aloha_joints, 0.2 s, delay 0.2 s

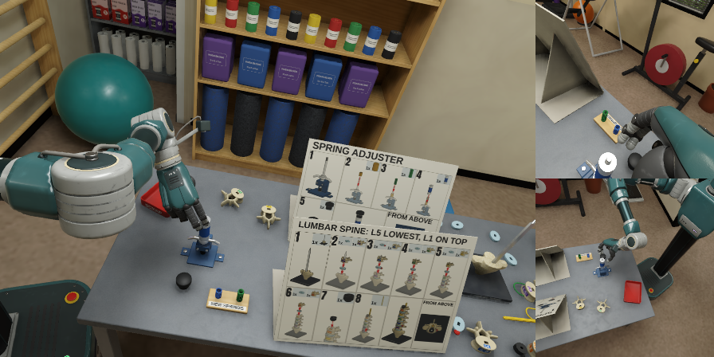R joints 102 31 -114 111 -113 102 -7, 533 -135 173, 35 3 -94, 6 -100 -1, 44, tips 15 17 124, 23 76 126, 7 76 125, -10 40 66, -21 39 59. Torso joints 666. Base. Camera 426 -710 846, 31 67 -67, 95 -27 16
[1.782, 0.543, -1.989, 1.940, -1.972, 1.779, -0.131, 0.46, 0.015, 0.017, 0.124, 0.023, 0.076, 0.126, 0.007, 0.076, 0.125, -0.010, 0.040, 0.066, -0.021, 0.039, 0.059, 0.666, 0.000, 0.000, 0.000]

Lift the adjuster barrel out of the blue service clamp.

[1.716, 0.509, -2.018, 1.863, -2.027, 1.729, -0.127, 0.46, 0.015, 0.016, 0.124, 0.023, 0.076, 0.126, 0.007, 0.076, 0.125, -0.010, 0.041, 0.066, -0.021, 0.039, 0.058, 0.665, 0.000, 0.000, 0.000]
